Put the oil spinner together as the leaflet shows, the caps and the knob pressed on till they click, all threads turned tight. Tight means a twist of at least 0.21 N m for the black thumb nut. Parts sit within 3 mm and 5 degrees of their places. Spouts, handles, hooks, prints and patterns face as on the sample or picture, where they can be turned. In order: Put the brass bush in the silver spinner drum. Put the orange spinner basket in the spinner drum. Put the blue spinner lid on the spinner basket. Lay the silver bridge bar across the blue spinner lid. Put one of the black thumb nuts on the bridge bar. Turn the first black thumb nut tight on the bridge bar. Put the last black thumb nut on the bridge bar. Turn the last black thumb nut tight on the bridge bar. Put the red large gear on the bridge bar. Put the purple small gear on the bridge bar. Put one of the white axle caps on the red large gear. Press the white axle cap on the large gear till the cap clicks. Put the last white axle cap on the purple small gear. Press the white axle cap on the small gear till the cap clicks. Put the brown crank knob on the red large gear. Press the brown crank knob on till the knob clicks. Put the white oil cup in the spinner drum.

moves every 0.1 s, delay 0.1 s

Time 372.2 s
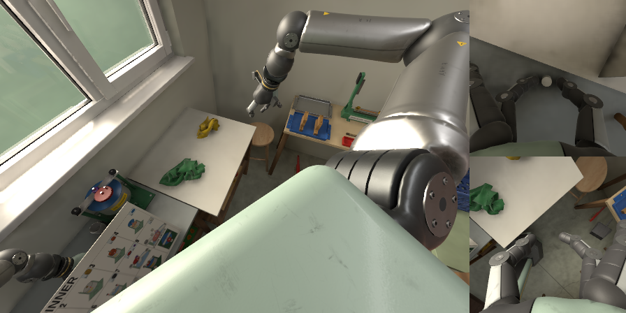C557 R525613380486597522585500553037t500472645i523602629m500526646r477602629e601534334 L361706241529596496489500401028t500523645i523397629m500478647r477398629e368582201

hold
hold
hold
hold
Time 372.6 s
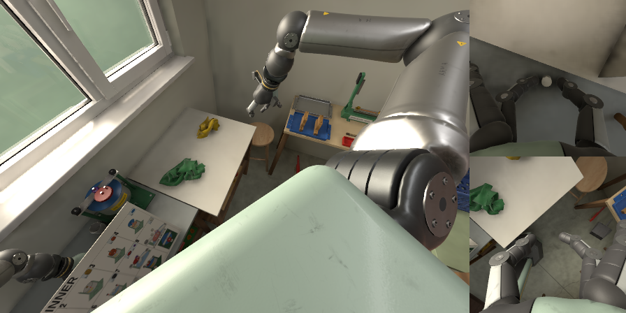C557 R525613380486597522585500553037t500472645i523602629m500526646r477602629e601534334 L362706241529596497489500401028t500524645i523397629m500478647r477398629e368582200

L501499500t500498500m500502500
L501499501t500494500m500506500
Lt500491500m500509500
L500499500t500498499m500502499
Lt500494498i500503502m500509497r500502502
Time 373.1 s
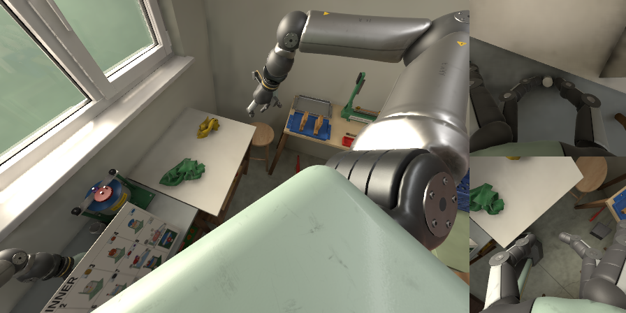C557 R525613380486597522585500553037t500472645i523602629m500526646r477602629e601534334 L362706242529596497489500401017t500519645i523397629m500483647r477398629e368582201

Lt500498500i500501500m500502500r500499500
Lt500497501i500499499m500503501
Lt500498499i500499500m500503499r500501501
Lt500493497i500502502m500511495r500504503
